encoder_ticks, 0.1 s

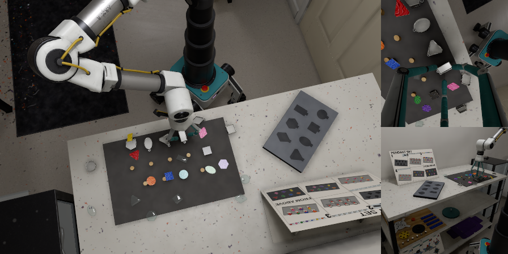R joints 8 94 -57 135 53 -54 -34, 273 -421 56, 0 0 -100, 2 100 0, 46, tips 0 -29 199, 25 15 200, -25 14 200. Torso joints 481. Base. Camera 544 -661 1242, -21 22 -95, 74 67 -1
2138,3119,1397,3583,2651,1429,1661,46,0,-29,199,25,15,200,-25,14,200,481,0,0,2048

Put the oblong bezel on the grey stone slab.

2126,3119,1383,3585,2624,1444,1676,46,0,-29,200,25,15,200,-26,14,200,481,0,0,2048
